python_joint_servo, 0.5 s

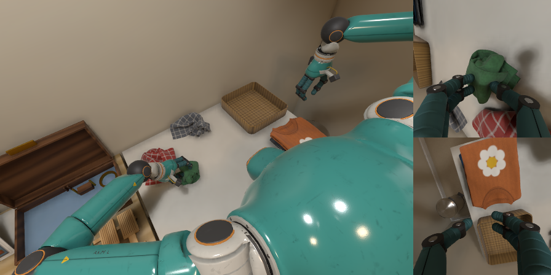R joints 79 108 -62 129 107 -84 -38, 318 -367 1020, -1 -1 -100, 17 98 -1, 33, tips 0 -26 145, 12 24 147, -12 25 146. L joints 56 77 -69 116 -82 37 141, 400 174 838, 13 -60 -79, -18 77 -61, 26, tips 0 22 145, 12 -21 146, -12 -21 147. Torso joints 474. Base. Camera 1 254 1545, 55 -27 -79, -53 -85 -8
right.servo_j([1.373, 1.878, -1.079, 2.257, 1.865, -1.470, -0.662])
right.gripper.move(0.033)
right.move_thumb(0.000, -0.026, 0.145)
right.move_index(0.012, 0.024, 0.147)
right.move_middle(-0.012, 0.025, 0.146)
left.servo_j([0.983, 1.349, -1.200, 2.027, -1.431, 0.639, 2.470])
left.gripper.move(0.026)
left.move_thumb(0.000, 0.022, 0.145)
left.move_index(0.012, -0.021, 0.146)
left.move_middle(-0.012, -0.021, 0.147)
torso.move(0.474)
base.move(0.000, 0.000, 0.000)

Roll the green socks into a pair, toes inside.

right.gripper.move(0.034)
right.move_index(0.012, 0.025, 0.146)
right.move_middle(-0.012, 0.026, 0.146)
left.servo_j([0.989, 1.403, -1.182, 2.053, -1.391, 0.666, 2.449])
left.gripper.move(0.030)
left.move_thumb(0.000, 0.023, 0.144)
left.move_index(0.012, -0.021, 0.145)
left.move_middle(-0.012, -0.021, 0.146)
